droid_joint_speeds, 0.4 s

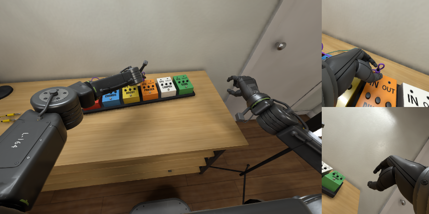R joints -24 63 18 133 -3 -27 66, 501 -332 225, 79 8 -61, 61 6 79, 15, tips 13 20 104, 13 59 105, 5 36 62, -8 34 55, -18 33 50. L joints 82 9 -100 53 36 -45 135, 762 28 113, 50 -52 -70, -71 -71 2, 12, tips 13 -23 104, 12 -57 105, 6 -37 62, -9 -34 53, -19 -33 48. Torso joints 691. Base. Head -6 49. Camera 131 -10 558, 65 -7 -76, -11 -99 0

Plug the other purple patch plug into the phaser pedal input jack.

[0.00, 0.00, 0.00, 0.00, 0.00, 0.00, 0.00, 0.81, 0.000, 0.000, 0.000, 0.000, 0.000, 0.000, 0.000, 0.000, 0.000, 0.000, 0.000, 0.000, 0.000, 0.000, 0.000, 0.02, 0.01, 0.00, 0.03, 0.01, -0.01, -0.05, 0.88, 0.000, 0.000, 0.000, 0.000, 0.004, -0.001, 0.000, 0.000, 0.000, 0.000, 0.000, 0.003, -0.001, 0.000, 0.003, 0.000, 0.000, 0.000, 0.000, 0.00, 0.00]
